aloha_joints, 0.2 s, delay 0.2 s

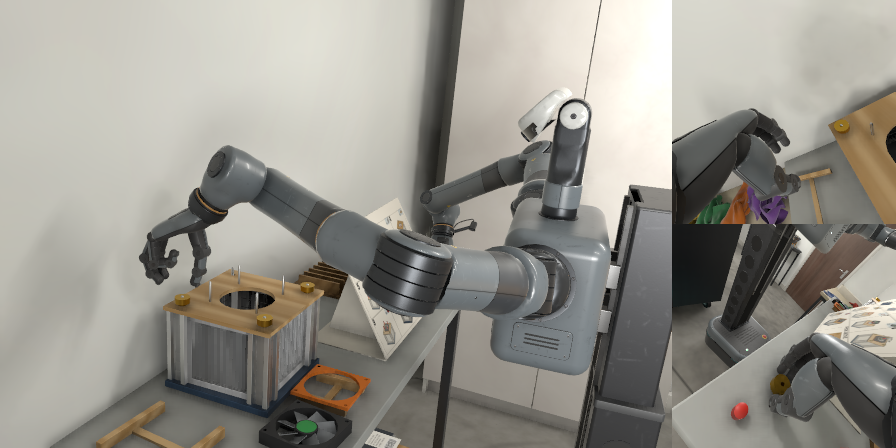R joints 72 109 -106 89 146 -78 -127, 324 -542 17, 0 0 -100, -18 98 0, 31, tips 17 22 123, 26 70 124, 6 70 124, -13 40 66. L joints 87 88 -74 106 79 -67 51, 639 321 283, 0 0 -100, -99 -13 0, 44, tips 17 -17 123, 26 -77 124, 6 -77 125, -13 -40 67. Torso joints 629. Base. Camera 61 1182 697, 32 -90 -29, -94 -35 6
[1.525, 1.527, -1.288, 1.853, 1.380, -1.178, 0.885, 0.46, 0.017, -0.017, 0.123, 0.026, -0.077, 0.124, 0.006, -0.077, 0.125, -0.013, -0.040, 0.067, 1.255, 1.897, -1.845, 1.557, 2.541, -1.365, -2.220, 0.33, 0.017, 0.022, 0.123, 0.026, 0.070, 0.124, 0.006, 0.070, 0.124, -0.013, 0.040, 0.066, 0.629, 0.000, 0.000, 0.000]

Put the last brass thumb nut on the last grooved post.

[1.525, 1.528, -1.288, 1.853, 1.381, -1.178, 0.885, 0.46, 0.017, -0.017, 0.123, 0.026, -0.077, 0.124, 0.006, -0.077, 0.125, -0.013, -0.040, 0.066, 1.255, 1.897, -1.845, 1.557, 2.541, -1.365, -2.220, 0.21, 0.017, 0.027, 0.123, 0.025, 0.064, 0.124, 0.006, 0.062, 0.124, -0.013, 0.040, 0.066, 0.629, 0.000, 0.000, 0.000]
